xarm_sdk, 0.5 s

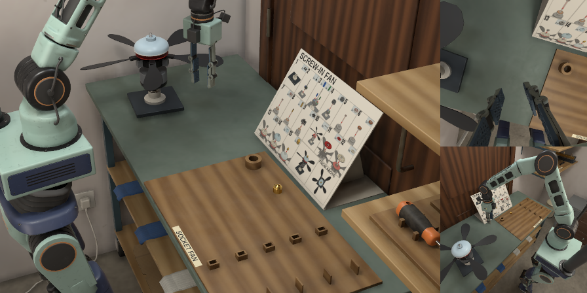R 522 127 218, -1 0 -100, 41 -91 0, 44. Base. Camera -299 -1432 1122, 41 73 -54, 87 -49 -1
arm.set_servo_cartesian([521.7, 126.9, 217.8, -179.8, 0.5, 24.4])
arm.set_gripper_position(273)
base.move(0.0, 0.0, 0.0)

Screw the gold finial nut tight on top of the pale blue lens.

arm.set_servo_cartesian([537.8, -10.0, 173.6, -180.0, 0.4, 35.4])
base.move(-0.1, 0.2, 0.0)
